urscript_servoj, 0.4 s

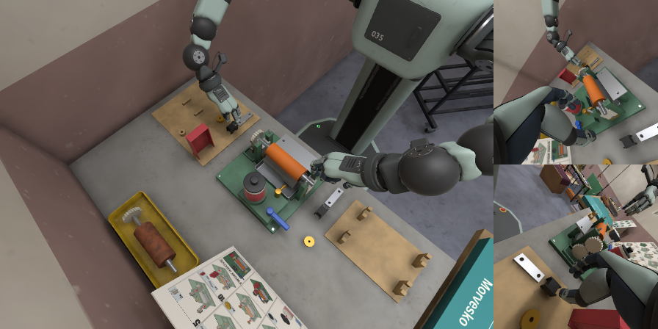R joints 124 32 13 85 -10 -48 -101, 517 -228 84, 2 -1 -100, -1 100 -1, 30, tips 13 18 105, 19 60 105, 6 61 105, -8 34 55. L joints 142 24 19 95 -8 -41 -72, 520 133 211, 1 -1 -100, -24 97 -1, 52, tips 12 -7 104, 20 -71 106, 5 -72 105, -8 -34 55. Torso joints 694. Base. Camera 779 166 715, -26 -34 -90, -72 69 -5
servoj([2.1671, 0.5508, 0.2234, 1.4898, -0.1798, -0.8371, -1.7562]) # right
rq_move(161) # right
set_thumb([0.013, 0.018, 0.105]) # right
set_index([0.019, 0.060, 0.105]) # right
set_middle([0.006, 0.061, 0.105]) # right
set_ring([-0.008, 0.034, 0.055]) # right
servoj([2.4746, 0.4208, 0.3269, 1.6626, -0.1454, -0.7204, -1.2558]) # left
rq_move(92) # left
set_thumb([0.012, -0.007, 0.104]) # left
set_index([0.020, -0.071, 0.106]) # left
set_middle([0.005, -0.072, 0.105]) # left
set_ring([-0.008, -0.034, 0.055]) # left
set_torso([0.694])
set_base([0.000, 0.000, 0.0000])

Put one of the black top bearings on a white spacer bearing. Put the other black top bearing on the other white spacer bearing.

servoj([2.1702, 0.5515, 0.2219, 1.4937, -0.1792, -0.8357, -1.7570]) # right
rq_move(162) # right
servoj([2.2127, 0.4112, 0.2417, 1.5320, -0.2845, -0.7747, -1.5378]) # left
rq_move(93) # left
set_thumb([0.012, -0.008, 0.105]) # left
set_index([0.020, -0.072, 0.106]) # left
set_base([0.000, 0.000, 0.0001])
